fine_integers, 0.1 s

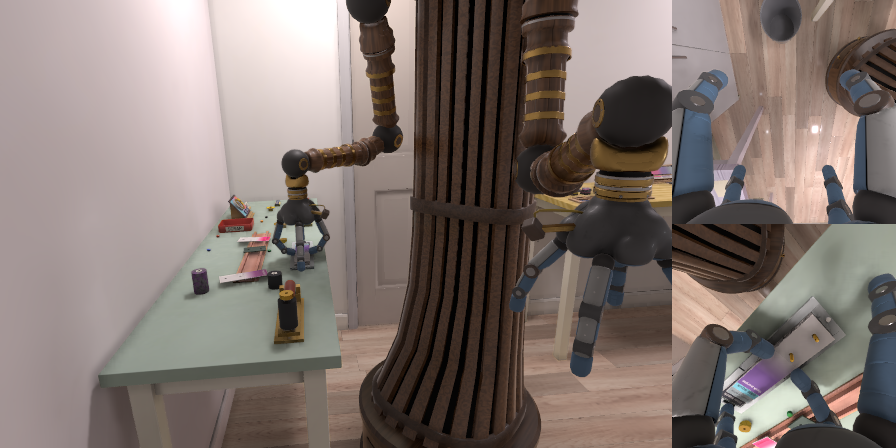R 306 -348 16, 0 0 -100, 73 -69 0, 39, tips 0 -31 162, 137 0 165, 0 27 163, -137 0 165. L 492 466 147, 0 0 -100, 0 -100 0, 195, tips 0 110 179, 110 0 179, 0 -110 179, -110 0 179. Base. Camera 1095 537 445, -71 -65 -27, -67 74 -4
30564,-34755,1622,-28817,-12451,-31,3874,0,-3102,16228,13673,12,16456,-28,2732,16277,-13704,-8,16482,49208,46587,14659,31408,-6,-31,19540,0,10975,17884,10975,-1,17884,4,-10977,17882,-10975,4,17883,0,0,0

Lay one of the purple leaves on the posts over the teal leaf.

30647,-34744,1483,-28819,-12453,-28,3528,0,-2979,16152,13682,12,16447,-31,2542,16179,-13713,-8,16473,49210,46596,14651,31411,-6,-45,19540,0,10975,17884,10975,-1,17883,4,-10977,17882,-10975,4,17883,1,5,3
